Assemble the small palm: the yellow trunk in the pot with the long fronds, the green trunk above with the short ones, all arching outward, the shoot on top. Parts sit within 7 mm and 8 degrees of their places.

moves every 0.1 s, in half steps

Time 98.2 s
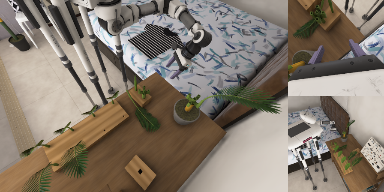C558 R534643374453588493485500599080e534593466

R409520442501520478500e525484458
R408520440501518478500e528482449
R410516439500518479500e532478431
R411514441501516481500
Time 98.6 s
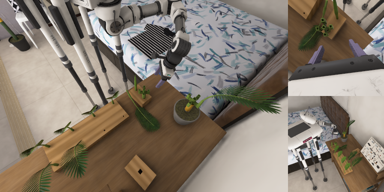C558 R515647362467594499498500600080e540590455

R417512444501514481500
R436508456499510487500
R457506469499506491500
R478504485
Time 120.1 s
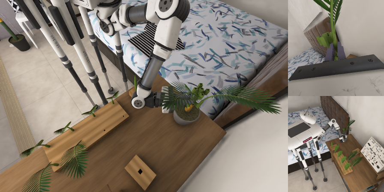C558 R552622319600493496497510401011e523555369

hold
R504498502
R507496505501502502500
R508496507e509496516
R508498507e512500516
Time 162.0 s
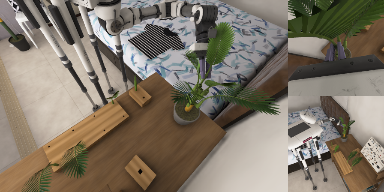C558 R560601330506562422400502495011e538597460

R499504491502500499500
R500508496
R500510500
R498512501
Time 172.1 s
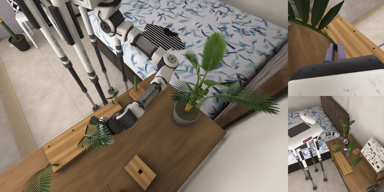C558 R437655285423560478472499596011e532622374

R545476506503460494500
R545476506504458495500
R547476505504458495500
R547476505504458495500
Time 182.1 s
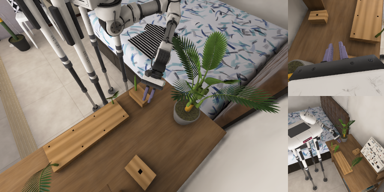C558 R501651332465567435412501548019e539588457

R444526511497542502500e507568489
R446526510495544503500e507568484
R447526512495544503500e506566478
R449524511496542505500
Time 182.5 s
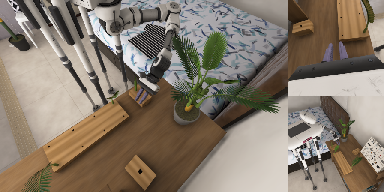C558 R491656334448565444427501569019e540602454

R449524511496542505500
R451524512496542505500
R451524512497542506500e507544457
R452524513497542506500
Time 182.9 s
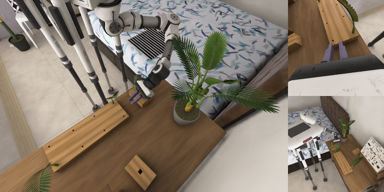C558 R480661337430561463454501589019e541613447

R452524513497542506500
R452522513498542508500
R455522514500542507500e507528440
R457522513500540507500e505524437
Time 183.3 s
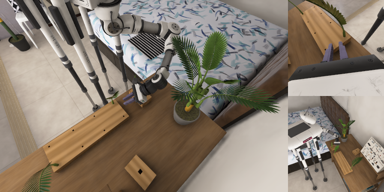C558 R470666340419556484481500598019e542621436

R457520513500540507500e503524434
R457520513499540510500e500528436
R463518512501536509500
R474514510501526506500
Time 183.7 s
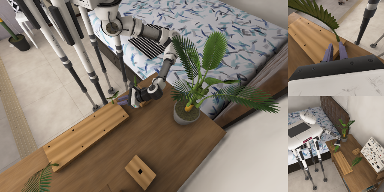C558 R462670343414551507508500600019e542626424

R483508507499518503500
hold
hold
hold
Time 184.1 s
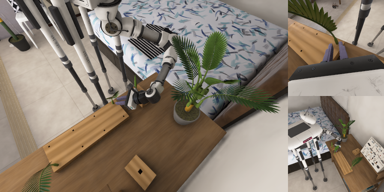C558 R460671344415550514517501599019e542627420

R483512503
R466522505503500501500
R456528507
R459524505e495512487
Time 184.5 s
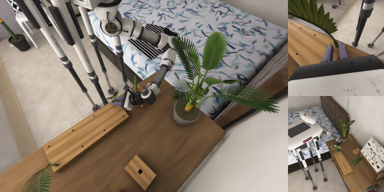C558 R454675345414550515516499599019e541630419

R472516504
hold
hold
hold
R502500499500500500481
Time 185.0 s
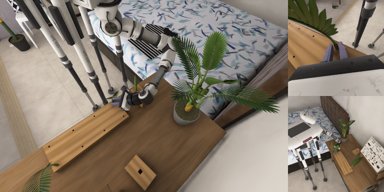C558 R451676345414550515516500599019e540631417

hold
R500500500
hold
hold
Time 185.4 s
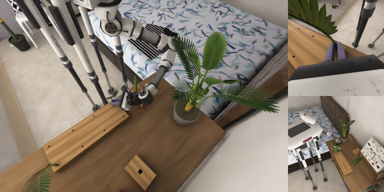C558 R451676345414550515517499599012e541631417

hold
R499490498
R499474498
R502458499
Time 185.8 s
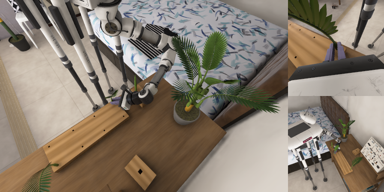C558 R451674345415550515517499599011e541630417

R504448500e510476506
R515454503500498500500e510476513
R530468508e508480526
R554482518501496502500e504486546
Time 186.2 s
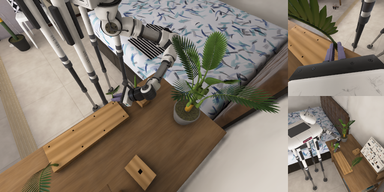C558 R454666346414550514516499599011e542626420

R581486525499494503500e501482566
R602486529499492503500e499478579
R613486532498492501500e495476576
R616488533500492500500e494476566
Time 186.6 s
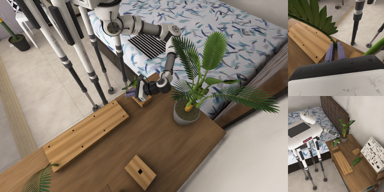C558 R476662352413549508510500600011e542622434

R616488533501492502500e493478560
R616486530501490502500e492478551
R615486528501488502500e493478541
R617484527500488500500e495476535
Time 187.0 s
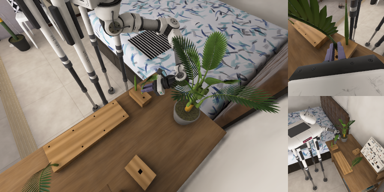C558 R499660358412548502502500600011e541617445

R618482525500488500500e497476527
R617478523500486500500e500476516
R617474519500486500500e500480512
R616470514499484498500e504478502
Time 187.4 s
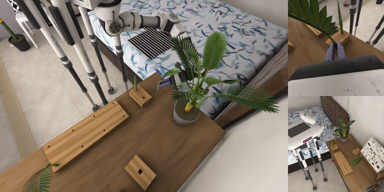C558 R523655362412548493492500600011e540613449

R615464508501482497500e508474493
R612458503501478497500e510470490
R609450493501476497500e512468481
R606442483501476497500e513468474
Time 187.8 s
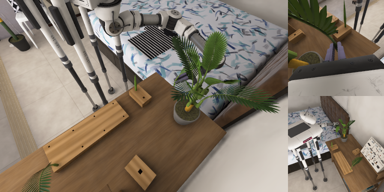C558 R546646362415549480477500597011e542607448

R600434473501476497500e516466463
R592428463500478500500e515464454
R582422453500478500500e520460442
R571418443500482500500e519458432
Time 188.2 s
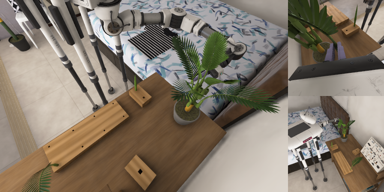C558 R564631354420550468462500593011e545600439

R562414435498484501500e516458424
R546410428499486503500e512458420
R531410422499488503500e505466421
R513414419500488500500e502474432
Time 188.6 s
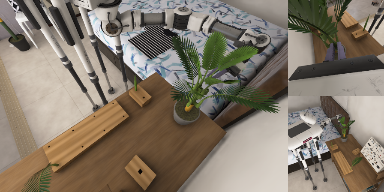C558 R572613340422549460454500589011e548592423

R494416418502486499500e497472455
R481430430502484496500e501484478
R476450449502488496500
R481474471501492497500
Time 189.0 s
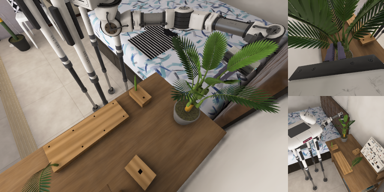C558 R569601327427551454446499584011e548588417

R490490487
R498498497500498500500
hold
hold
hold
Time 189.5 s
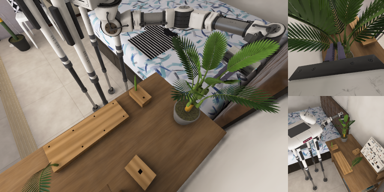C558 R568600326428551453445499584011e548588417

R496502500
R492504498
R488504495
R490504494500502500500
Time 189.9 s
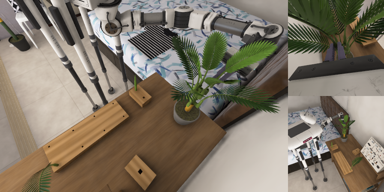C558 R566601326428551453445499584011e548588418

R490504494
R488504495
R489504497503502501500
R494506497
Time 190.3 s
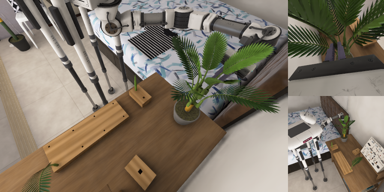C558 R565601325428552454446499584011e548589419

R496510498
R500514500
R501514502
R500512500
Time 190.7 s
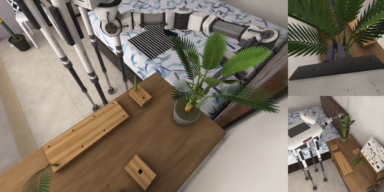C558 R564604325427552455447498585011e548590418

R500512500
R500512500
R500514500
R500512500
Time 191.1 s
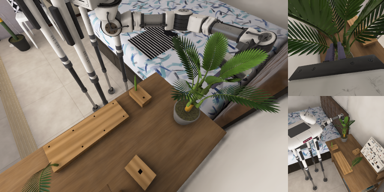C558 R564607325427552455447498585011e548592419

R500512500e499500505
R500512500
R500512500
R500514500
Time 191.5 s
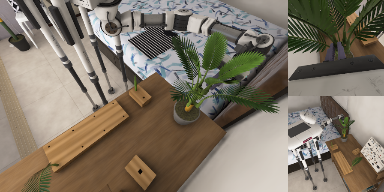C558 R564609325427552455447498585011e548592419

R500512500
R500508500
hold
hold
R500504500500500500510
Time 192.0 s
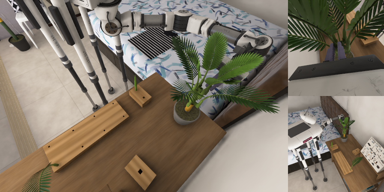C558 R564610325427552455447498585011e548593419

R500504500500500500508
hold
hold
R504496502
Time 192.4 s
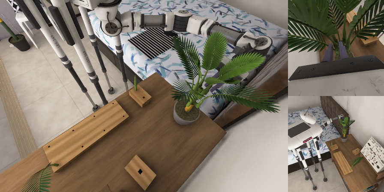C558 R564611325427551455447498585019e548594419

R515488510
R527480519
R534476527
R525480532e499484505
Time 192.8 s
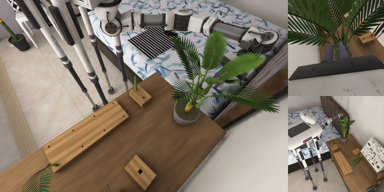C558 R570607329427551455447499585019e548592418

R503496537e498498533
R478514547498500501500e497514566
R453532559498500504500e490532600
R433542564498498504500e482544614
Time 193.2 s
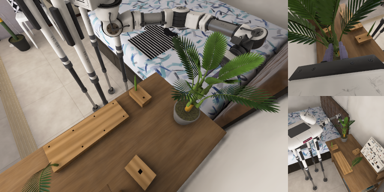C558 R566609337427551454446499584019e547594430

R415550560498498504500e475548613
R406556549498498504500e470552600
R401558532499498505500e466550586
R396556511498498504500e470548564
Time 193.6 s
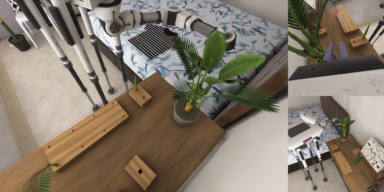C558 R548620347426548452445499583019e541603451

R392554493498498504500e473546545
R393552478e479542528
R396550467499500503500e487540510
R397548457499502503500e496534493
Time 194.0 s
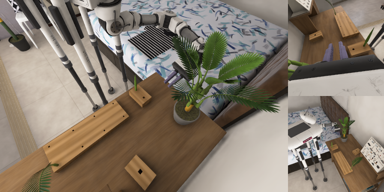C558 R524631343426546451444499583019e537612457

R399546452499504503500e502530480
R400544446498506501500e509526467
R401542444500508500500e514524455
R403542443500508500500e517520444
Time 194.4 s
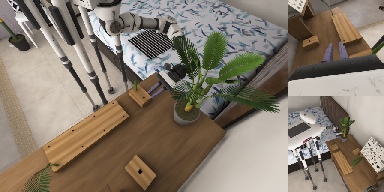C558 R504640332423545454448499586019e538618451

R403540440498510501500e518520434
R405540439498512501500
R406538436500514500500
R408538435500514500500e513520405
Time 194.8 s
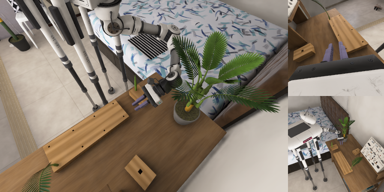C558 R487647321420544460455499589019e542623436

R407536434500514500500e510514397
R407534434500514500500e505512391
R407532434501516497500e496514385
R407530434501518497500e489510380
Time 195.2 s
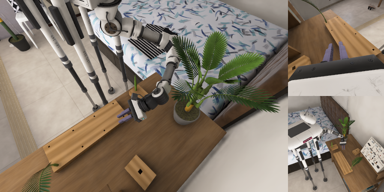C558 R468654308416544469465499594019e543625414

R406528432500518496500e481508377
R407528431500518496500e471506374
R409526430500518496500e462504374
R409526430500520496500e452502376
